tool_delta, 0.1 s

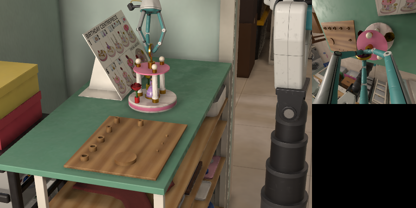R -35 595 1889, -3 90 -43, 74 31 60, 4, tips 0 -8 198, 6 1 197, -10 7 200. Camera 813, -1 40 92, 100 2 0

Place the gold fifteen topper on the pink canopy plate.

R500500501500500500499t500499500i501500500m500501500
